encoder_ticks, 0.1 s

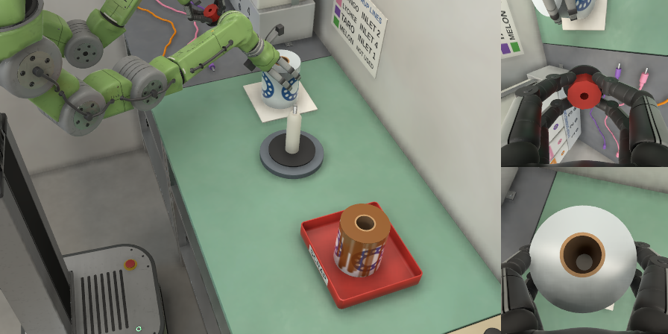R joints -34 25 37 32 152 68 -94, 675 163 101, 56 22 -80, 36 -93 0, 97, tips 18 -59 147, 18 54 147, -18 55 146, -18 -57 147. L joints 13 -20 58 100 131 134 122, 510 299 232, 51 12 -85, -85 -4 -52, 19, tips 19 17 144, 18 -18 145, -18 -19 145, -18 20 145. Torso joints 809. Base. Camera 271 -1090 1128, 17 66 -73, 97 -24 0
1660,2335,2465,2418,3778,2823,984,97,18,-59,147,18,54,147,-18,55,146,-18,-57,147,2198,1820,2704,3185,3534,3568,3434,19,19,17,144,18,-18,145,-18,-19,145,-18,20,145,809,0,0,2048

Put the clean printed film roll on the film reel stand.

1661,2330,2473,2421,3778,2831,979,80,18,-32,147,18,12,141,-18,11,140,-18,-12,141,2197,1820,2704,3185,3533,3569,3434,4,17,-1,136,19,13,129,-17,11,131,-17,-13,128,810,0,0,2048
